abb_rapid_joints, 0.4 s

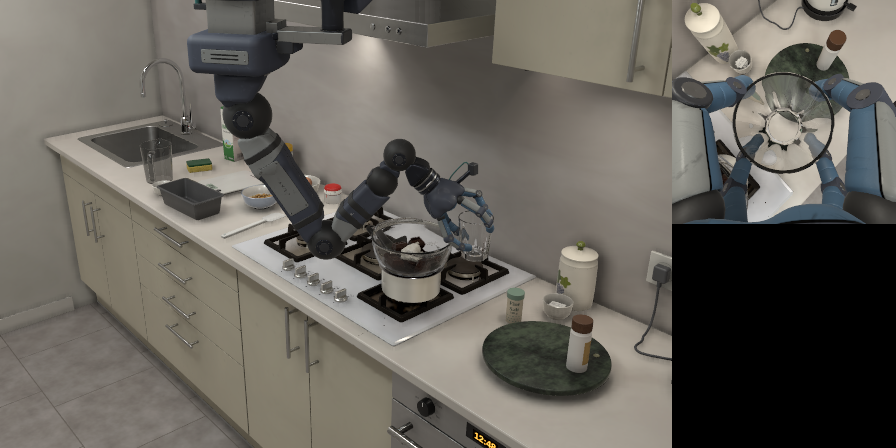R joints -13 24 126 0 -104 134, 499 115 1201, 69 16 -70, -32 -80 -50, 81, tips 0 -49 146, 44 1 146, 0 47 147, -49 1 146. Torso joints 536. Base. Camera 688 -1461 1903, -29 87 -40, 95 31 -1
MoveAbsJ [-12.9,23.6,125.6,0.3,-103.9,134.4], vmax, fine, tool0;
g_MoveTo 80.8;
Set_thumb [0.0,-49.3,146.0];
Set_index [43.6,1.3,146.1];
Set_middle [0.1,47.5,146.6];
Set_ring [-48.8,0.8,146.5];
Set_torso [536.0];
Set_base [0.0,0.0,0.0];

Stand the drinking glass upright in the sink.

MoveAbsJ [-12.8,24.6,129.0,0.5,-108.6,134.3], vmax, fine, tool0;
g_MoveTo 66.2;
Set_thumb [0.0,-40.9,145.6];
Set_index [28.8,-0.6,142.3];
Set_middle [-0.1,29.5,142.6];
Set_ring [-31.9,2.4,143.5];
Set_base [-0.2,0.0,0.0];
